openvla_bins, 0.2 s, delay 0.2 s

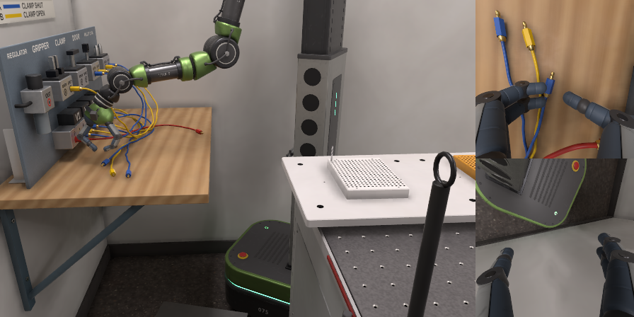R 311 9 1920, -39 84 37, -92 -34 -21, 126, tips 0 -75 146, 12 74 147, -12 74 147. L -436 -23 1283, 2 99 11, -100 2 -3, 22, tips 0 20 129, 12 -19 131, -12 -19 131. Base. Camera 1346, -1 -93 -37

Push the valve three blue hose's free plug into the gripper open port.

128 128 128 128 128 128 255 128 128 128 128 128 128 128 128 128 132 132 131 128 144 134 45 128 128 128 128 128 128 128 128 128 128 128 128
